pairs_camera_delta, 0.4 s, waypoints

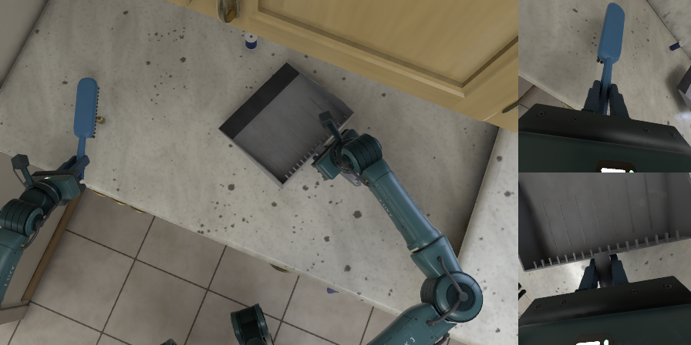R 149 -42 1094, -23 -3 97, 70 -70 14, 22. L -415 -25 1076, 22 -54 81, 96 -4 -29, 18. Camera 1149, 1 -19 -98

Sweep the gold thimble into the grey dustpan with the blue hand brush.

R: position x=-103 y=-17 z=+0 rotation rx=+0.7 ry=-3.2 rz=-13.7 grip=-22 | L: position x=-49 y=+11 z=+13 rotation rx=-0.2 ry=+1.3 rz=+5.5 grip=-18
